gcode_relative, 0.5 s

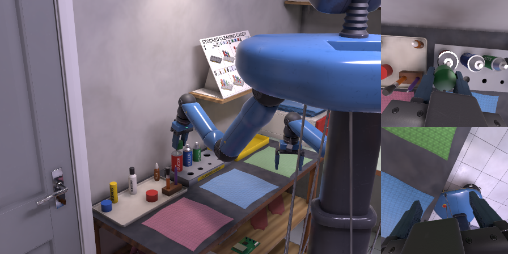R 527 69 92, 0 0 -100, 0 -100 0, 94. L 531 569 177, 17 19 -97, 75 -66 0, 39. Base. Camera -1204 334 938, 93 10 -36, 11 -99 0

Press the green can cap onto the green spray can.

T2 G91 G1 X86.6 Y-46.2 Z1.7 A0.2 B-0.2 C-3.7 S29.0
